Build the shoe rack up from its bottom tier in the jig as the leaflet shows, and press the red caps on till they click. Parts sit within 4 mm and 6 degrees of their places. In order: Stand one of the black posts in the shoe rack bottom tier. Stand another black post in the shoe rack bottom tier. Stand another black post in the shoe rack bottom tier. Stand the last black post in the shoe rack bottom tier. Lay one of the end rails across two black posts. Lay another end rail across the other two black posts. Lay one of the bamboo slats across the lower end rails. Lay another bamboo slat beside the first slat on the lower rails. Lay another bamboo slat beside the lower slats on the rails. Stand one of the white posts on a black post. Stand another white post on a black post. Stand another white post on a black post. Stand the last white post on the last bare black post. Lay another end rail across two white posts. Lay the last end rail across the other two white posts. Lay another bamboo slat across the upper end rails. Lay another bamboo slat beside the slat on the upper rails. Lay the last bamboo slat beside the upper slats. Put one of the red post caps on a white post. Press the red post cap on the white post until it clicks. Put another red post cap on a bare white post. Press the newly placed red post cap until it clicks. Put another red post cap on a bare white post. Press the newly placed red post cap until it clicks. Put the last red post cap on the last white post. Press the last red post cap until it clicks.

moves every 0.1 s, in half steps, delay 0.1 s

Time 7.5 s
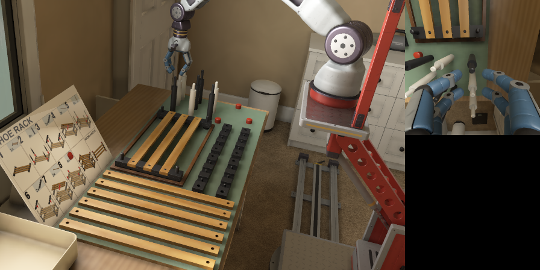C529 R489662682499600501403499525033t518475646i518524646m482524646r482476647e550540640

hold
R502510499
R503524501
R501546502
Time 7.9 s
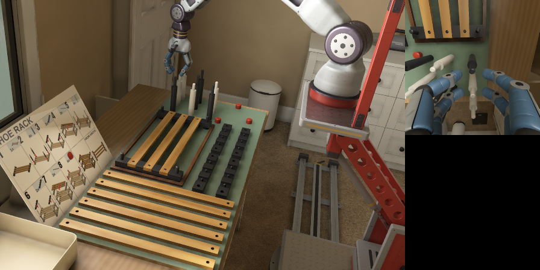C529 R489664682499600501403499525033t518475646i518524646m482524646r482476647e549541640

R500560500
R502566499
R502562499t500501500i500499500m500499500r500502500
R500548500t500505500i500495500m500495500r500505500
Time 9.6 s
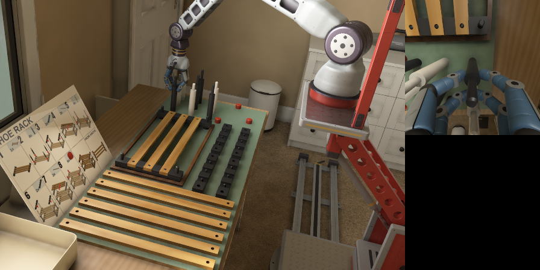C529 R489681682499600501403499525018t518483646i518517646m482505642r482494642e545553643

R497444488499500498500
R489438464
R480442439
R474454419
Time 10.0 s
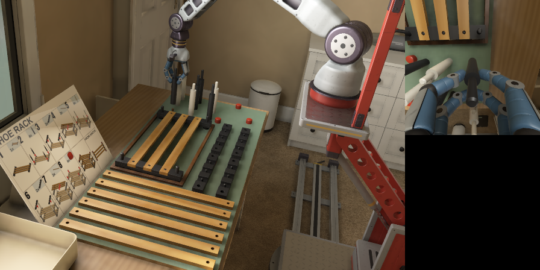C529 R488670679500600500403500525018t518483646i518517646m482505642r482494642e547545639

R472466409
R471476404500500500500
R470480402
R469488401
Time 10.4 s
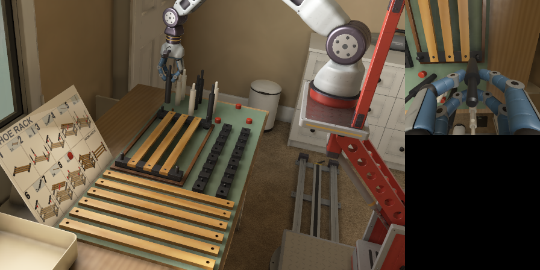C529 R482662660500600501403499525018t518483646i518517646m482505642r482494642e545536628

R469490401
R469494401
R469494401
R469496401
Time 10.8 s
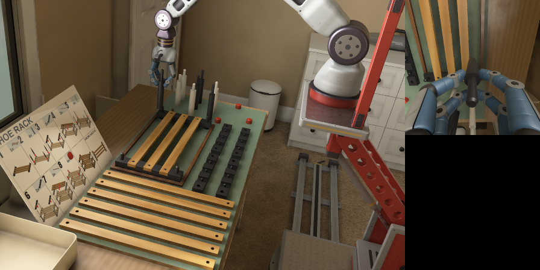C529 R476660638500600501403500525018t518483646i518517646m482505642r482494642e541533615

R470498402
R469500401
R469500401
R471500400
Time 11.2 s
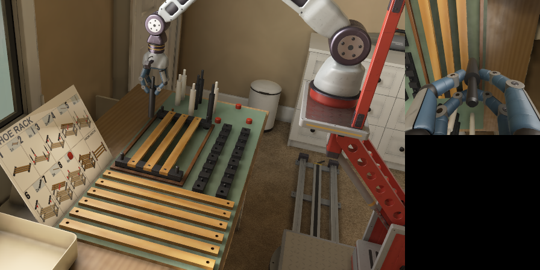C529 R469660617500600501403499525018t518483646i518517646m482505642r482494642e538534603

R469500401
R469502401
R469502401
R469502401
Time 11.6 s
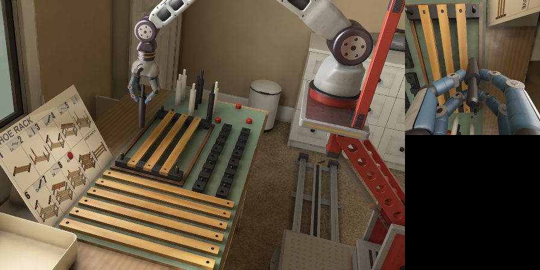C529 R463660595500600501403500525018t518483646i518517646m482505642r482494642e535536591

R469502401
R471504404
R473506410
R478512429
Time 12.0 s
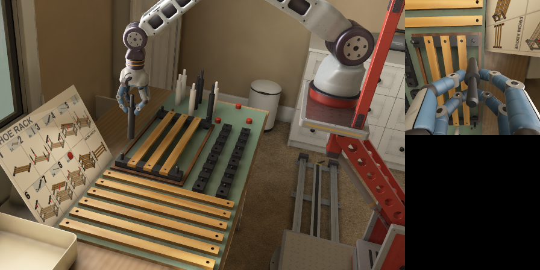C529 R456660574500600501403500525018t518483646i518517646m482505642r482494642e532542579

R485514450
R491518475
R496520491
R499514498
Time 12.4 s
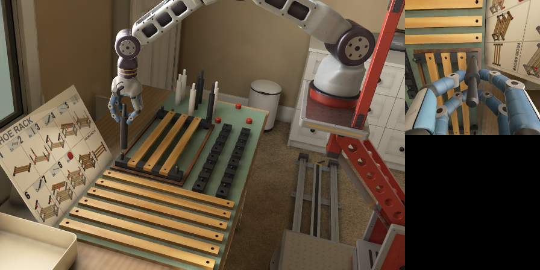C529 R453663562500600500403500525018t518483646i518517646m482505642r482494642e530548572

hold
hold
hold
R500502500501500502500
R497506499
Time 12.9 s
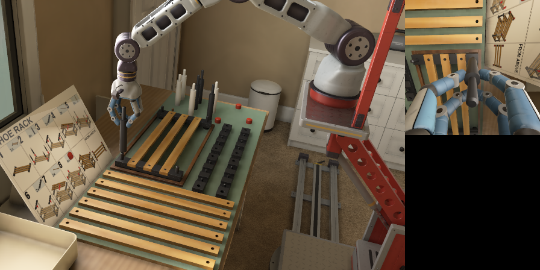C529 R453665562500600500403499525018t518483646i518517646m482505642r482494642e530549572

R496508498
R497510499
R500510500
R500512500
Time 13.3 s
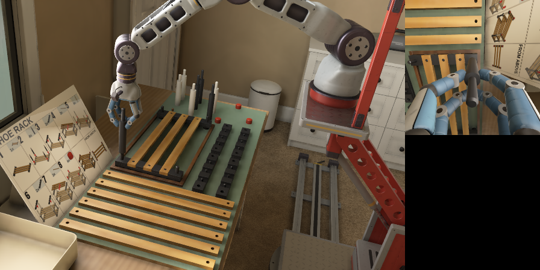C529 R452667562499600501403499525018t518483646i518517646m482505642r482494642e529550572

R500512500
R500510500
R500508500
R500510500
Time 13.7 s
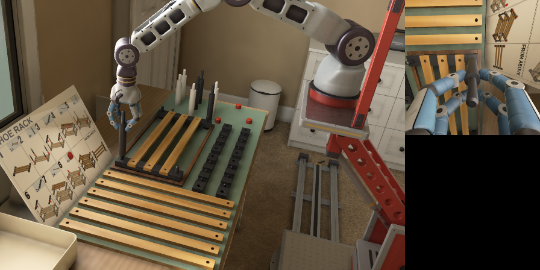C529 R452669562499600501403499525018t518483646i518517646m482505642r482494642e529552572

R500512500
R500512500
R500510500
R500510500
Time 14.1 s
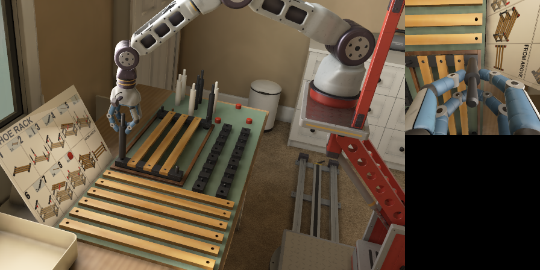C529 R452671562499600501403499525018t518483646i518517646m482505642r482494642e528553572

R500510500
R501510502
R501508502
hold
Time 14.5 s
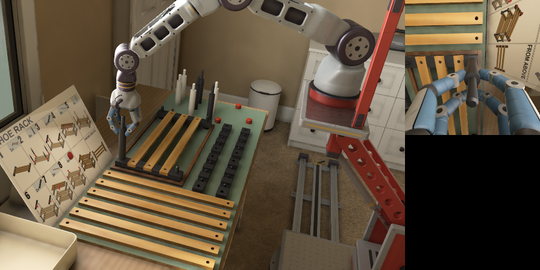C529 R452674562499600501403499525018t518483646i518517646m482505642r482494642e528555572

R500502500
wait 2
Rt500511496i500484494m500492496r500508496
R500500500t500502499i500497499m500498499r500502499
Rt500499500i500501500m500501500r500499500
R500498500
Rt500499500m500501500
R500496500i500500499r500499500
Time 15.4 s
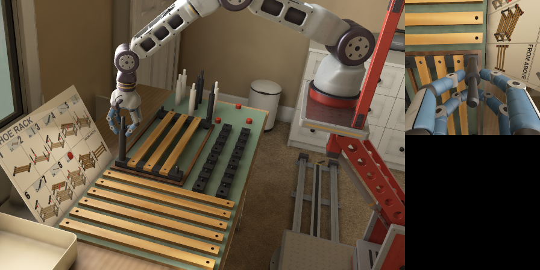C529 R452674562499600501403499525022t518481646i518519646m482507642r482492642e528555572

R500490500t500496500i500503500m500503500r500497500
R500480500t500493500i500506500m500511502r500489502
R500458500t500495500m500514503r500487503
R500436500t500498500i500502500m500512503r500489503
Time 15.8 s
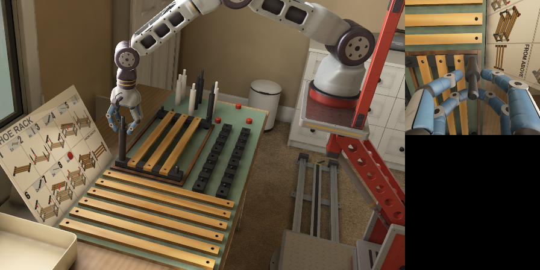C529 R452671562499600501403499525032t518476646i518523646m482513643r482486643e528553572

R499420498t500501500m500508502r500493502
R501420502r500496501
R509434513r500497501
R521454529m500501501
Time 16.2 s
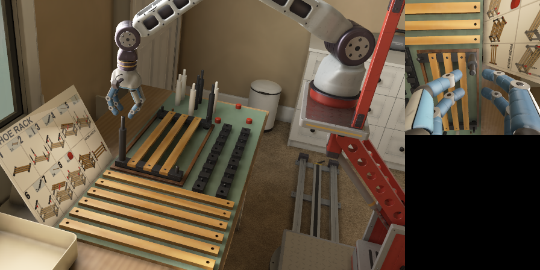C529 R453654562498600501403498525033t518476646i518524646m482523646r482477646e532543572

R535476551i500500501
R549490568
R557500580
R560502582
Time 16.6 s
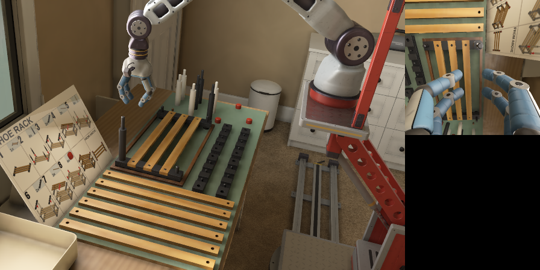C529 R461650574499600501403498525033t518476646i518524647m482524647r482476646e537533578

R563502586
R563500586
R560502585
R560502585
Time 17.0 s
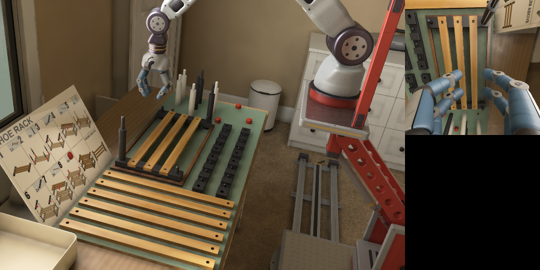C529 R474650593498600500403498525033t518476646i518524647m482524647r482476646e543524588

R563502586
R563502586
R560504585
R560504585
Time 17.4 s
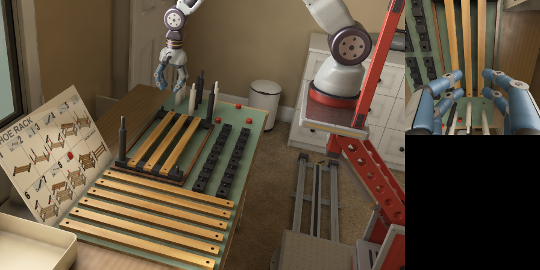C529 R487651611498600500403498525033t518476646i518524647m482524647r482476646e548518598

R561504584
R561504584
R563506586
R563506586
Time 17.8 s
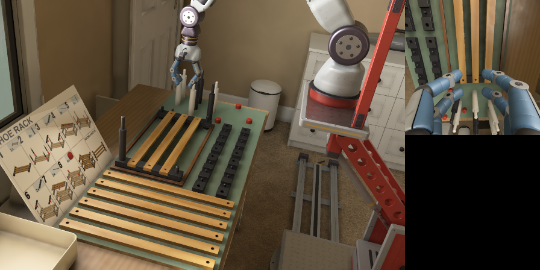C529 R501652630499600500403499525033t518476646i518524647m482524647r482476646e554515609

R563506586
R561506584
R561508584
R561510584501500497500
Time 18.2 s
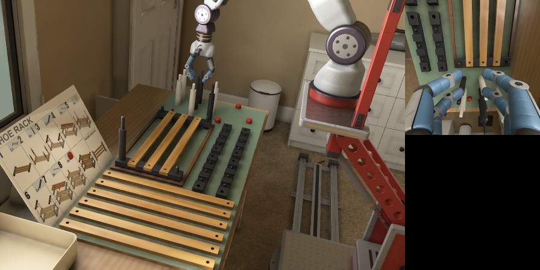C529 R514653648499600500403499525033t518476646i518524647m482524647r482476646e561513621

R561514584
R559518581
R549522568
R537524550
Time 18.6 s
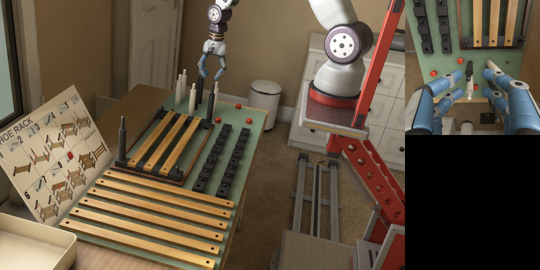C529 R527657666500600500403500525033t518476646i518524647m482524647r482476646e566515633

R520526527
R507524510
R501514502
R500504500
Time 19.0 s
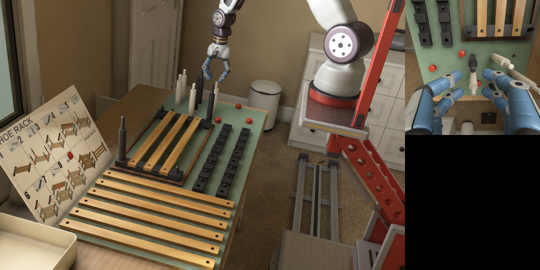C529 R531662671500600501403500525033t518476646i518524647m482524647r482476646e567518639

hold
hold
R498510501
R498524501
R498546501
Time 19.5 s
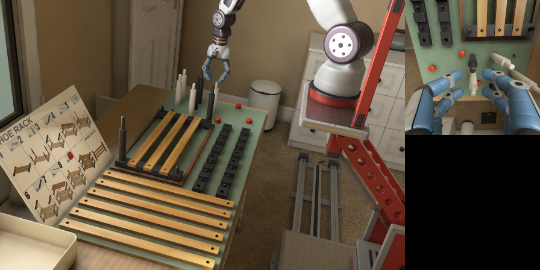C529 R530663671500600501403500525033t518476646i518524647m482524647r482476646e567519639

R500562500
R500570500
R502566499i500497499m500498499r500501500
R500550500t500504500i500494499m500494499r500505500
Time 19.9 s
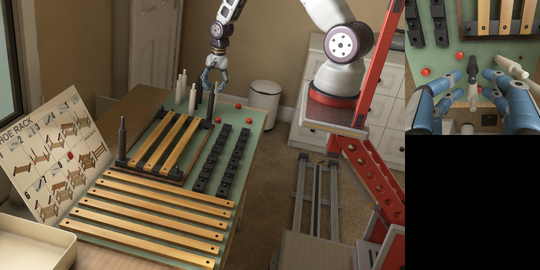C529 R530675671500600501403500525033t518476646i518524647m482524647r482476646e562528643

R500530500t500508500i500494500m500495500r500508500
R500512500t500509500m500496500r500505500
Rt500504500i500495500m500496500r500505500
Rt500497500i500500499m500496500r500504500
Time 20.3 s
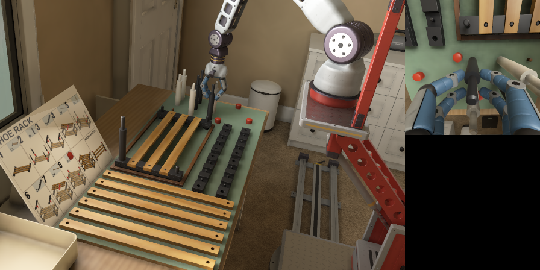C529 R530682671500600501403500525022t518482646i518520647m482519646r482482646e559533646

Rt500497500m500496500
Rt500509497i500489496m500492497r500508496
Rt500517494i500479492m500484492r500517492
Rt500520492i500473488m500479489r500522489
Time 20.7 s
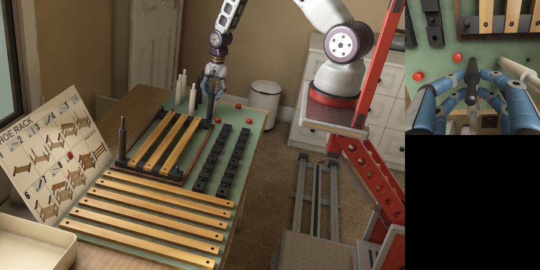C529 R530682671500600501403500525022t518481646i518519646m482514646r482487646e559533646

Ri500473488m500485492r500515492
Rm500487494r500513494
R500492500t500519492
R500480500
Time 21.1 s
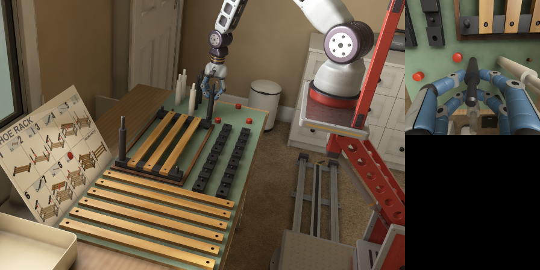C529 R530682671500600501403500525019t518483646i518517646m482506642r482495642e559533646

R499464498
R498452494
R496448479
R495452458
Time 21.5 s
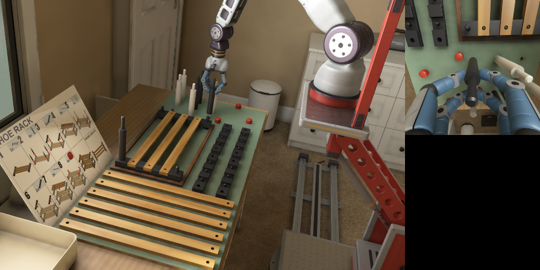C529 R530674670500600501403500525018t518483646i518518646m482506642r482495642e561528643

R490456437
R488458427
R489464428
R493474441
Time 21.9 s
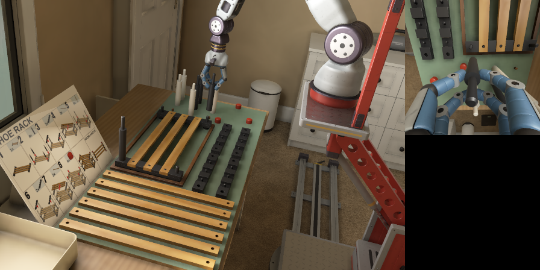C529 R528664657500600501403500525018t518483646i518518646m482506642r482495642e562519633

R493490459
R496506476
R498516489
R500516496
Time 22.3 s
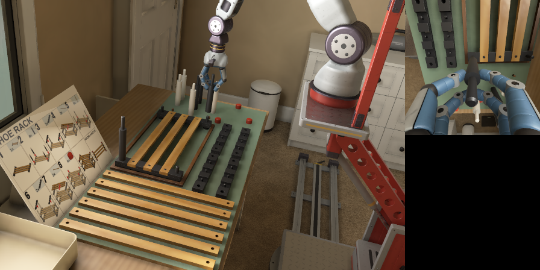C529 R527663649500600501403500525018t518483646i518518646m482506642r482495642e562515627

R500512500
hold
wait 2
R499502498
R497506499501500497500
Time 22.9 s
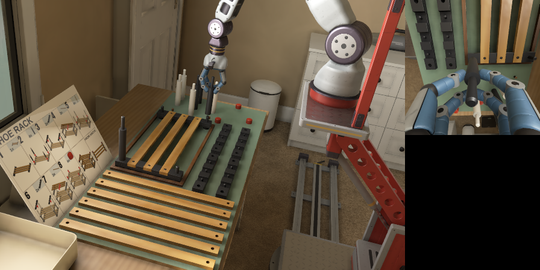C529 R527665649500600501403500525018t518483646i518518646m482506642r482495642e560517628

R497508499
R499510498
R499510498
R500512500
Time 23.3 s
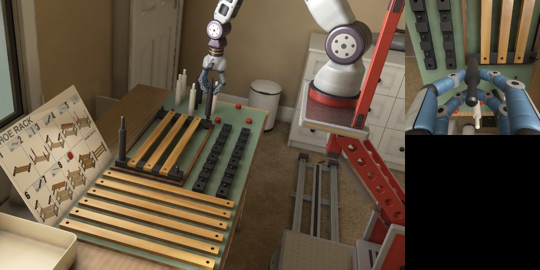C529 R527667648501600501403501525018t518483646i518518646m482506642r482495642e559518628

R500510500
R500510500
R500510500
R500512500
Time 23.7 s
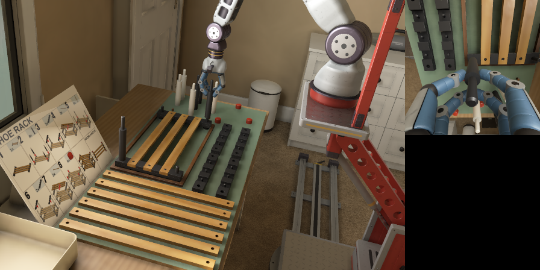C529 R527669648501600501403501525018t518483646i518518646m482506642r482495642e558520628

R502510499
R502510499
R500510500
R498512501
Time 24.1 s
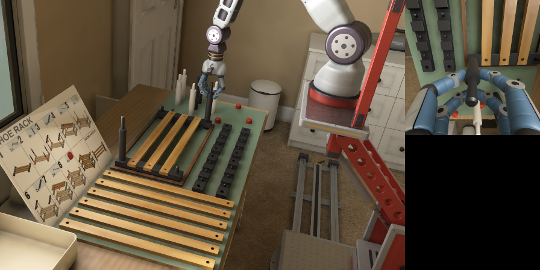C529 R527671648501600501403501525018t518483646i518518646m482506642r482495642e556522629

R500510500
R502510499
R502508499
R500504500
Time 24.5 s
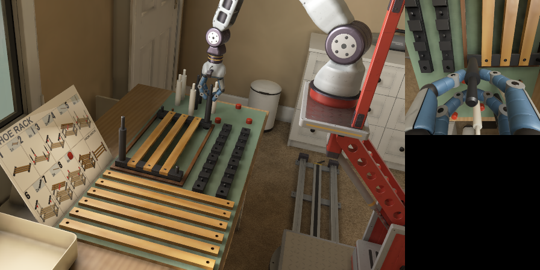C529 R527674648501600501403501525018t518483646i518518646m482506642r482495642e555524630

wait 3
Rt500509497i500486495m500493497r500507497
R500498500t500501500i500499500m500499500r500501500
Rt500499500i500501500m500501500r500499500
R500498500
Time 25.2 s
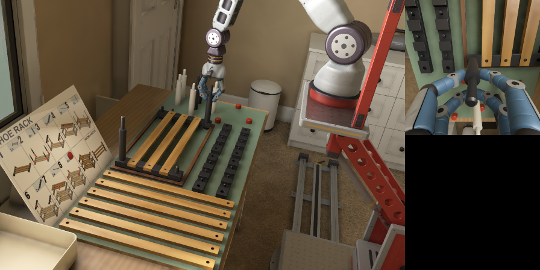C529 R527674648501600501403501525020t518482647i518518646m482507643r482495643e555524630

R500496500t500500499i500500499m500501499r500499499
Rt500499500
R500492500t500495500i500504500m500505501r500495501
R500484500t500493500i500507501m500511503r500487503
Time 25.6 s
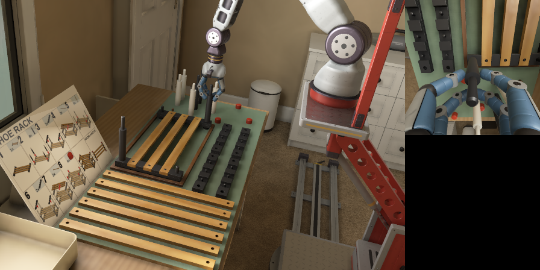C529 R527673648501600501403501525023t518481646i518520646m482509642r482493642e555523630

R500462500t500496500i500505501m500512504r500486504
R500442500m500510503r500488503
R500424500i500499500m500506501
R498420501i500499500
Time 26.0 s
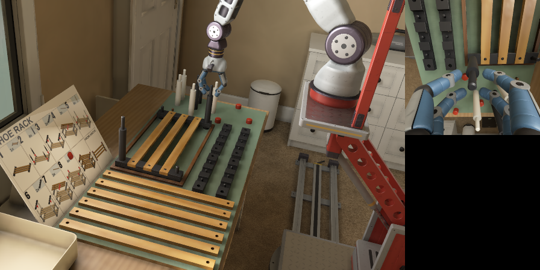C529 R527666648501600501403501525034t518475647i518525647m482520646r482480646e559518627

R497430509m500502500r500498500
R492448524
R485468550
R480484572
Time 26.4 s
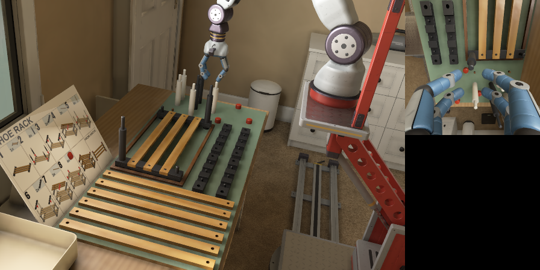C529 R526651651501600501403501525033t518475647i518524647m482524646r482476646e567509623

R477498586
R476506592
R476512596499500503500
R475516595
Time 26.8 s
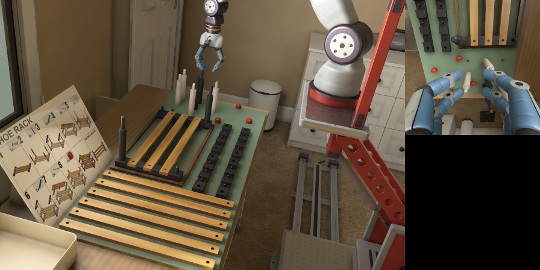C529 R521649668501600501403501525033t518475647i518524647m482524646r482476646e567513632

R476522592
R476530585
R483538566
R487542542
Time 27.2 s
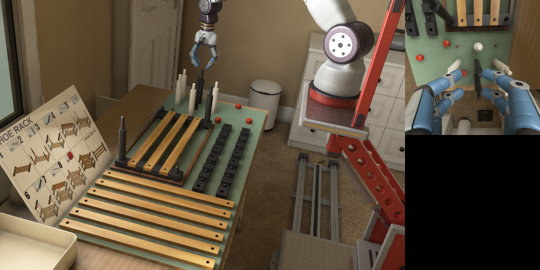C529 R516654688500600500403500525033t518475647i518524647m482524646r482476646e565524643

R494536520
R499526506
R500512500
hold
